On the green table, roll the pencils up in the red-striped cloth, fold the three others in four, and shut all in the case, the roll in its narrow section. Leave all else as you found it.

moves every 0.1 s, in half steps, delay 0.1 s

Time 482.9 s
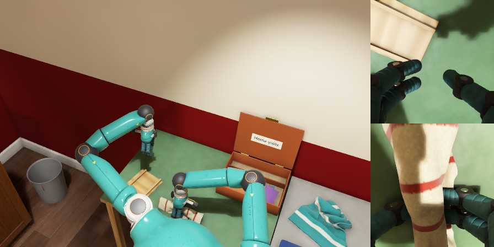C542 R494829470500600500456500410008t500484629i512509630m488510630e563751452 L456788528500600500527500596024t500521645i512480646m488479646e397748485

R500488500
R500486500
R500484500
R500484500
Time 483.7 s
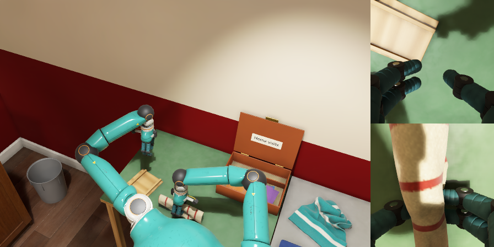C542 R494823470500600500456500410009t500484629i512509630m488510630e564748451 L456788528500600500527500596024t500521645i512480646m488479646e397748485

R500492500
hold
hold
Rm500496499
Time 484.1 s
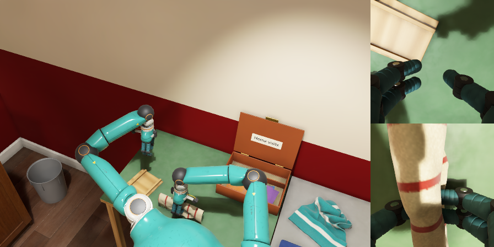C542 R494822470500600500456500410007t500485628i512509630m488510630e564747451 L456788528500600500527500596024t500521645i512480646m488479646e397748485

hold
hold
Ri500496498
hold
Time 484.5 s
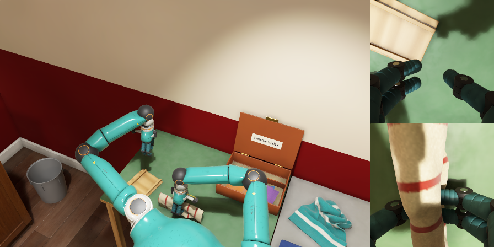C542 R494822470500600500456500410007t500485629i512509630m488510631e564747451 L456788528500600500527500596024t500521645i512480646m488479646e397748485

hold
Rt500505498
hold
hold
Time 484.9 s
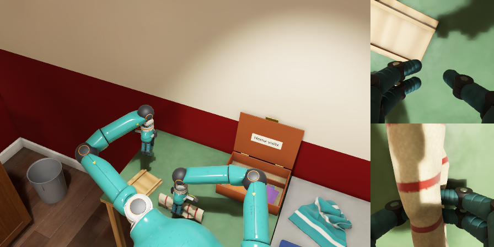C542 R494822470500600500456500410007t500485629i512509630m488509631e564748451 L456788528500600500527500596024t500521645i512480646m488479646e397748485

Rm500496498
hold
hold
Ri500495498
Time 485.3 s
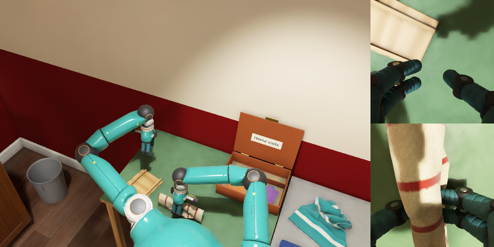C542 R494822470500600500456500410007t500485629i512509630m488510631e564748451 L456788528500600500527500596024t500521645i512480646m488479646e397748485

hold
hold
hold
hold
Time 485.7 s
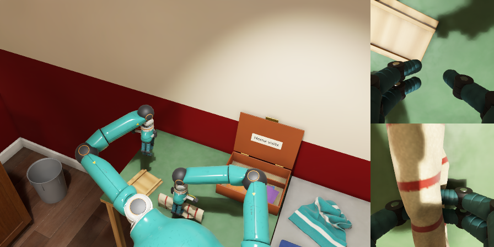C542 R494822470500600500456500410007t500485629i512509631m488510631e564748451 L456788528500600500527500596024t500521645i512480646m488479646e397748485

hold
hold
hold
hold
hold
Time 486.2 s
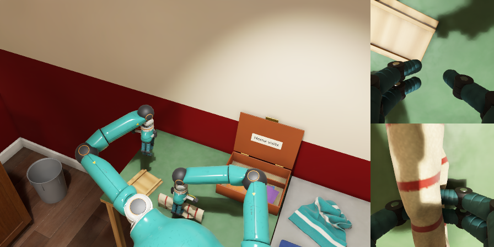C542 R494822470500600500456500410007t500485629i512508631m488510631e564748451 L456788528500600500527500596024t500521645i512480646m488479646e397748485

hold
hold
hold
hold
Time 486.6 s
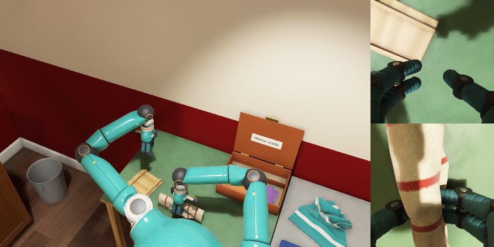C542 R494822470500600500456500410007t500485629i512508631m488510631e564748451 L456788528500600500527500596024t500521645i512480646m488479646e397748485

hold
R503488503
R505474503
R508462502e508476492
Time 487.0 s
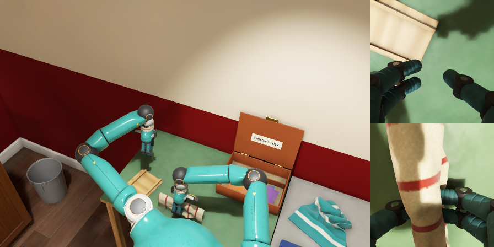C542 R494819470500600500456500410007t500485629i512508631m488510631e565746451 L456788528500600500527500596024t500521645i512480646m488479646e397748485

R510454502e511468488
R515450506
R520452509500504500500
R526456510500510500500
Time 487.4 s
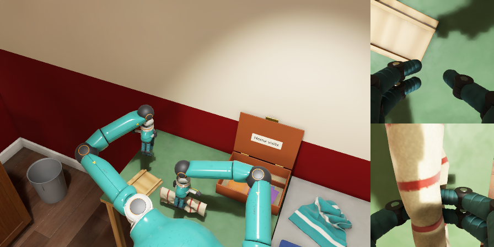C542 R498809471500600500455500411007t500485629i512508631m488510631e568741448 L456788528500600500527500596024t500521645i512480646m488479646e397748485

R534460514500514500500
R538464515500516500500
R539468516500516500500
R541470516500516500500
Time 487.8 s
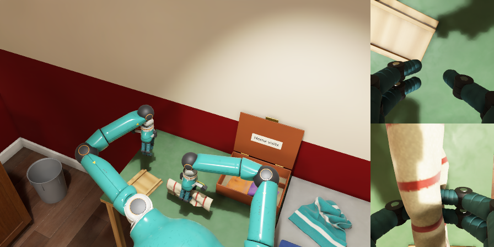C542 R505801474500600500445500416007t500485629i512508631m488509631e575737445 L456788528500600500527500596024t500521645i512480646m488479646e397748485

R543472516500516500500e528484484
R544476514500518498500e526484484
R540482512499522498500e524488485
R537488511498528500500e522490487
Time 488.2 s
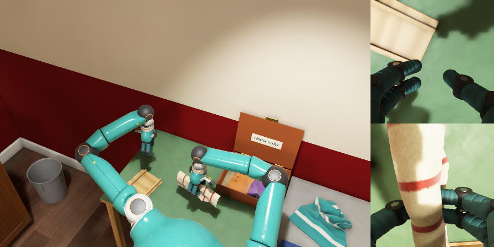C542 R515796477500600500434500425006t500485629i512509631m488509631e581734442 L456788528500600500527500596024t500521645i512480646m488479646e397748485

R533492510500532500500
R533496510500532500500
R533498510500532500500
R533500510500532498500
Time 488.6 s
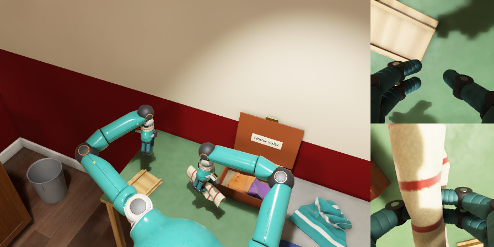C542 R522794479500600500418499443006t500485629i512508631m488509631e585733440 L456788528500600500527500596024t500521645i512480646m488479646e397748485

R533500508500532498500
R533500508500532500500e518490486
R535500508500534500500
R535498510500534500500
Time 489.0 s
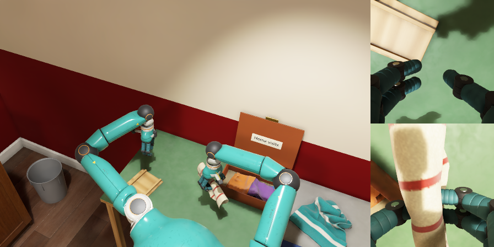C542 R529794481500600500406500465006t500485629i512508631m488509631e589732437 L456788528500600500527500596024t500521645i512480646m488479646e397747485

R533500510500532500500
R533500508500532500500
R533500508500532500500
R533500508500532500500
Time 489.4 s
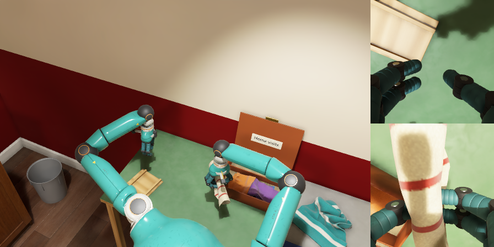C542 R537794483500600500401500489006t500485629i512508631m488509631e593732434 L456788528500600500527500596024t500521645i512480646m488479646e397748485

R535498510500532500500e511490486
R535498510500532500500e511492486
R533498510500534498500e513498489
R533500508500534498500e512498491
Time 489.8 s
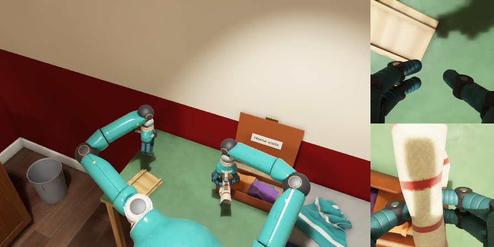C542 R544794485500600500401500514006t500485629i512508631m488509631e596731432 L456788528500600500527500596024t500521645i512480646m488479646e397748485

R535500510500532500500e513496489
R535500510500532500500
R533500510500532500500
R528498511500532500500
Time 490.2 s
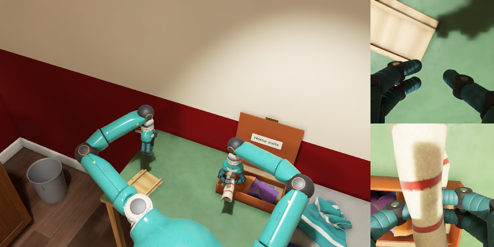C542 R551794487500600500408500538006t500485629i512508631m488509631e599731430 L456788528500600500527500596024t500521645i512480646m488479646e397747485

R526500510500532500500
R522500509500532500500
R522500509500532500500e501494494
R522500509500532500500e499492496
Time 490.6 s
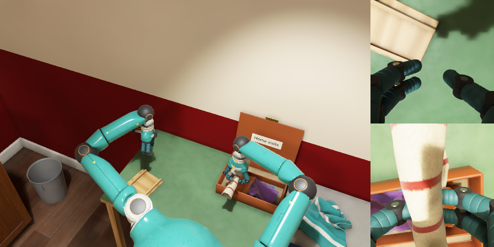C542 R557794490500600500420500559006t500485629i512508631m488509631e600730429 L456788528500600500527500596024t500521645i512480646m488479646e397748485

R520498509500532500500
R522500509500534500500
R522500509500534498500
R522500509500532498500
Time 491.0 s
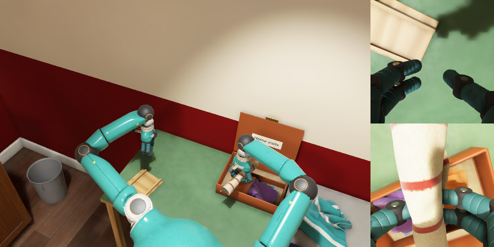C542 R561794492500600500437500578006t500485629i512508631m488509631e600730428 L456788528500600500527500596024t500521645i512480646m488479646e397748485

R520500511500532500500
R520500511500532500500
R522500509500532500500e498496500
R522500509500532500500e496494499
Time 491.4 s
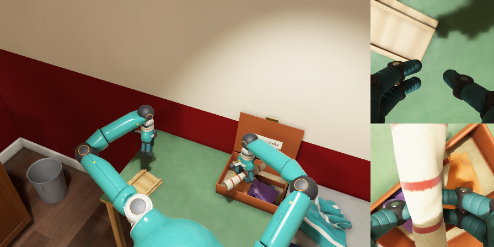C542 R566794494500600500458500591006t500485629i512508631m488509631e601730428 L456788528500600500527500596024t500521645i512480646m488479646e397748485

R520500511500532500500
R520500511500532500500
R520500511500532500500
R518500510500534500500
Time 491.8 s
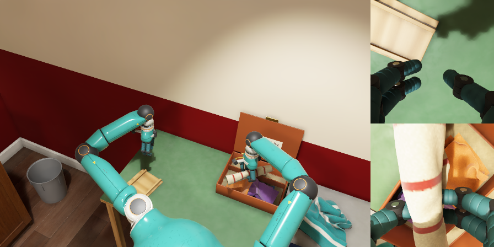C542 R571794496500600500481500598006t500486629i512508631m488509631e600730428 L456788528500600500527500596024t500521645i512480646m488479646e397748485

R516500510500534500500
R518500510500532498500
R518502510500532498500e493494503
R519502515504532499500
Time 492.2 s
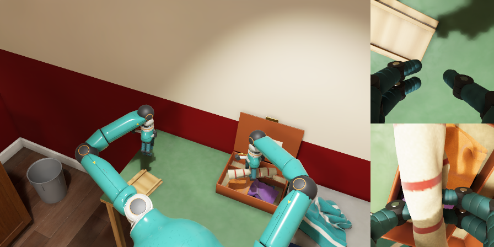C542 R575794498500600500506500600006t500486629i512508631m488509631e600730428 L456788528500600500527500596024t500521645i512480646m488479646e397748485

R522504520506532499500
R524506520509530498500
R522506522509530498500
R516506520509528498500
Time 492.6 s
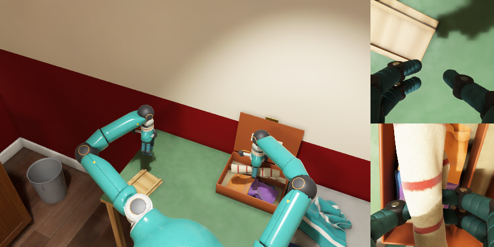C542 R579795503502600506529494595006t500486629i512508631m488509631e600730429 L456788528500600500527500596024t500521645i512480646m488479646e397747485

R512506517507526497500
R509504514507520497500
R508504510504512499500
R503502505502506499500e494494501
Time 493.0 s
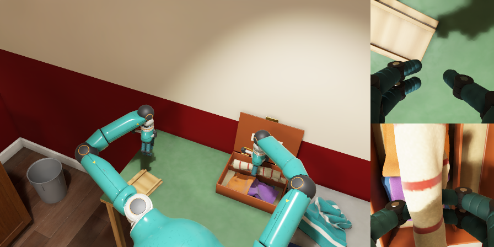C542 R582796506504599510543490590006t500486629i512508631m488509631e599731429 L456788528500600500527500596024t500521645i512480646m488479646e397747485

R502500500
R498498500500500500500
hold
hold
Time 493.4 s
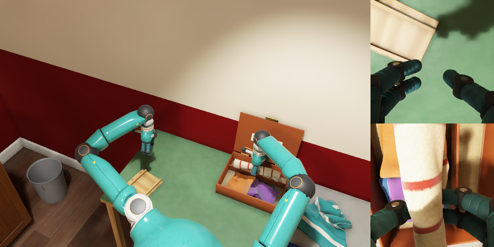C542 R582797506505599510544489589006t500486629i512508631m488509631e599730429 L456788528500600500527500596024t500521645i512480646m488479646e397748485

hold
hold
hold
hold
hold
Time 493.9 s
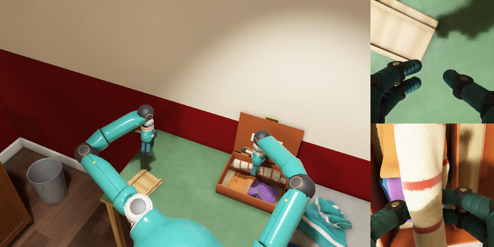C542 R582797506505599510544489589006t500486629i512508631m488509631e599730429 L456788528500600500527500596024t500521645i512480646m488479646e397748485

hold
hold
hold
hold
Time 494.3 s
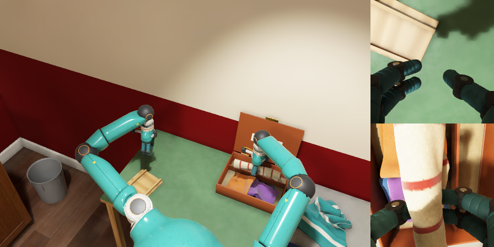C542 R582797506505599510544489589006t500486629i512508631m488509631e599730429 L456788528500600500527500596024t500521645i512480646m488479646e397748485

hold
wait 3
Rm500496498
hold
hold
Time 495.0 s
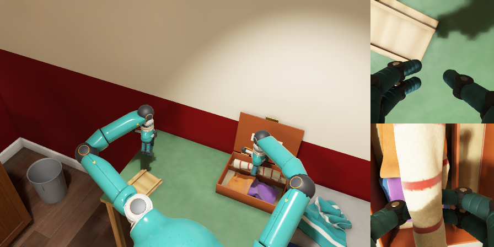C542 R582797506505599510544489589006t500486629i512508631m488509631e599730429 L456788528500600500527500596024t500521645i512480646m488479646e397748485

hold
hold
hold
hold
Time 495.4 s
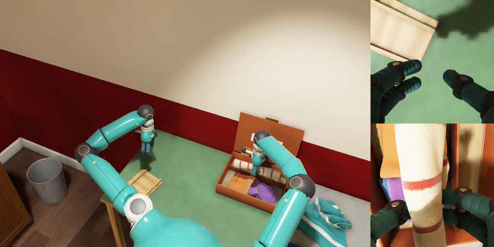C542 R582797506505599510544489589006t500486629i512508631m488509631e599730429 L456788528500600500527500596024t500521645i512480646m488479646e397748485

hold
hold
hold
hold
hold
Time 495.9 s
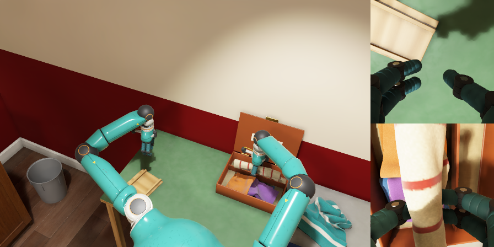C542 R582797506505599510544489589006t500486629i512508631m488509631e599730429 L456788528500600500527500596024t500521645i512480646m488479646e397748485

hold
hold
hold
hold
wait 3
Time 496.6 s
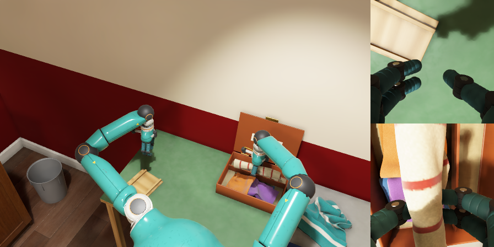C542 R582797506505599510544489589006t500486629i512508631m488509631e599730429 L456788528500600500527500596024t500521645i512480646m488479646e397748485

hold
hold
hold
hold
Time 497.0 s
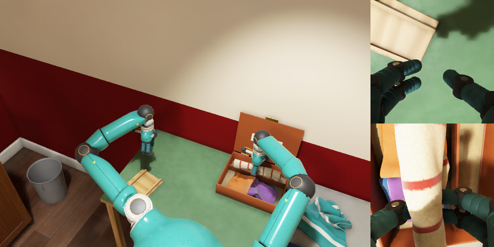C542 R582797506505599510544489589006t500486629i512508631m488509631e599730429 L456788528500600500527500596024t500521645i512480646m488479646e397748485

hold
hold
hold
hold
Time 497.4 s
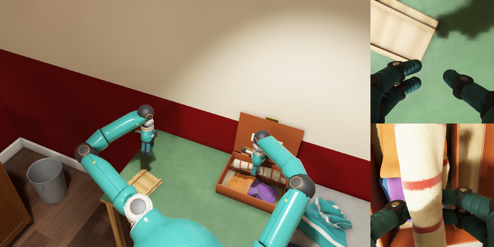C542 R582797506505599510544489589006t500486629i512508631m488509631e599730429 L456788528500600500527500596024t500521645i512480646m488479646e397748485

hold
hold
hold
hold
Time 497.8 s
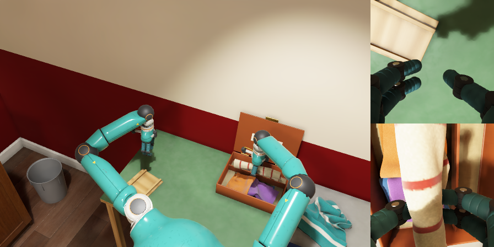C542 R582797506505599510544489589006t500486629i512508631m488509631e599730429 L456788528500600500527500596024t500521645i512480646m488479646e397748485

hold
hold
hold
hold
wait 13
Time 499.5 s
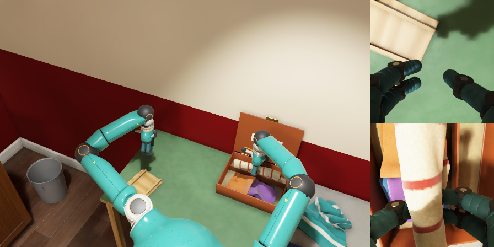C542 R582797506505599510544489589006t500486629i512508631m488509631e599730429 L456788528500600500527500596024t500521645i512480646m488479646e397748485

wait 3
R501504502
R503510505502500499500
R504516507
R504520509504500499500
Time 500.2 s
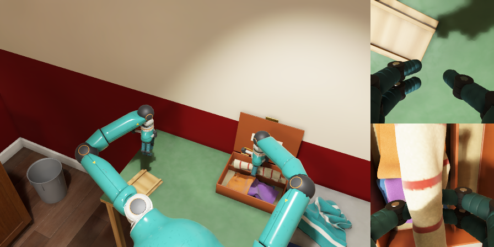C542 R582799507505599511544488589006t500486629i512508631m488509631e599731430 L456788528500600500527500596024t500521645i512480646m488479646e397748485

R504522509506500499500
R506524510505500497500
R506524510505500497500
R504524509505500497500
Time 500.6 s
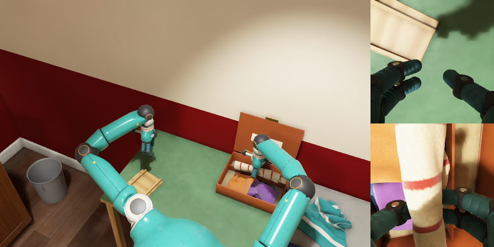C542 R583804510507599514544484588006t500486629i512508631m488509630e600733431 L456788528500600500527500596024t500521645i512480646m488479646e397748485

R503524507505500497500
R501524506504500499500
R503526507504500499500e500504502
R503526507506500499500
